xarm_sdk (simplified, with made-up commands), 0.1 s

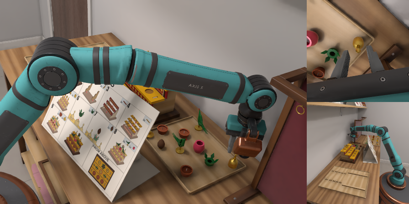R 948 -113 837, 0 0 -100, 94 -35 0, 37. Base. Camera 457 -769 1543, 23 78 -59, 97 -21 10
arm.set_servo_cartesian([947.9, -112.9, 837.4, -179.8, 0.1, 69.4])
arm.set_gripper_position(285)
base.move(0.0, 0.0, 0.0)

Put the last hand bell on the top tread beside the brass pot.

arm.set_servo_cartesian([948.3, -113.2, 799.9, -179.8, 0.0, 69.3])
base.move(0.2, 0.1, 0.0)
